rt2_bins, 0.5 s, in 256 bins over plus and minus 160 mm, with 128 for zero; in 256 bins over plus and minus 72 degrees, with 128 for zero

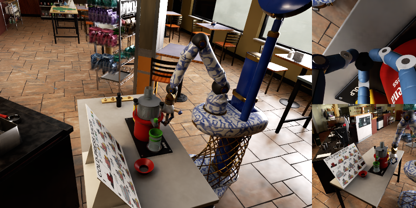R 385 -67 55, 7 3 -100, 99 15 7, 20, tips 0 -18 146, 15 8 146, -18 10 146. Base. Camera 924 1011 878, -34 -80 -50, -94 34 9

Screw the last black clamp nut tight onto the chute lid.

0 128 128 210 128 128 128 245 128 128 128 128 128 128 128 128 128 128 128 128
